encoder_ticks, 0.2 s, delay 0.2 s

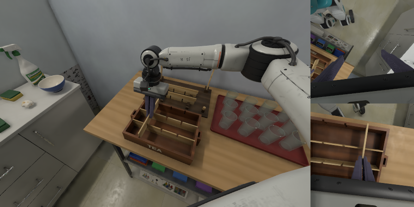R joints 92 26 -99 82 -79 81 -86, 495 -106 84, -11 9 -99, 64 77 0, 4. L joints -5 124 28 114 -50 92 -144, 337 330 322, 0 0 -100, 0 100 0, 128. Torso joints 371. Base. Head -17 46. Camera 147 -24 521, 67 -21 -72, -30 -96 0
3093,2349,919,2981,1150,2973,1066,4,1987,3463,2364,3350,1474,3099,405,128,371,0,0,2048,1853,2568

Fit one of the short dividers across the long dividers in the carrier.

3078,2342,913,2971,1138,2959,1063,0,1987,3462,2364,3349,1473,3099,405,128,371,0,0,2048,1854,2568
